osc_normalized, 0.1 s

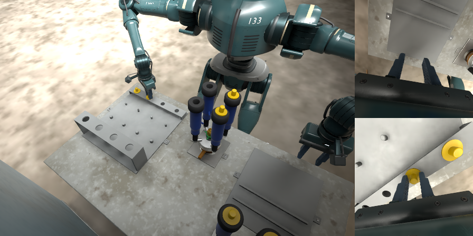R 259 -365 770, -1 -1 -100, -50 -87 1, 24. L 416 367 950, 1 0 -100, -4 -100 0, 40. Base. Camera 868 186 1537, -54 -34 -77, -48 88 -5

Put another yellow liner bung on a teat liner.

[0.000, 0.000, 0.000, 0.000, 0.000, 0.000, 0.85, 0.000, 0.000, 0.000, 0.000, 0.000, 0.000, 0.27, 0.000, 0.000, 0.000]
